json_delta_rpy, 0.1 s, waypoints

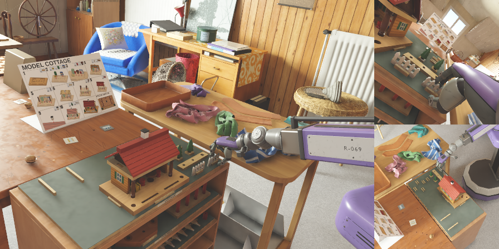R 669 189 35, 25 11 -96, 87 40 28, 24, tips 15 28 122, 24 67 123, 7 67 123, -9 31 78, -18 32 70. Base. Camera -225 813 692, 80 -42 -43, -42 -90 10

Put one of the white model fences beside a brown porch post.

{"arm": {"position": {"x": -0.4, "y": 0.8, "z": 0.2}, "grip": 0.08, "thumb": {"thumb_x": 4.0, "thumb_y": 25.0, "thumb_z": -6.0}, "middle": {"middle_x": 0.0, "middle_y": 0.1, "middle_z": 0.1}, "ring": {"ring_x": 0.0, "ring_y": -0.3, "ring_z": -0.7}, "little": {"little_x": 0.5, "little_y": 0.5, "little_z": -0.2}}, "base": {"forward": 0.0, "left": -0.1, "turn_left": 0.0}}
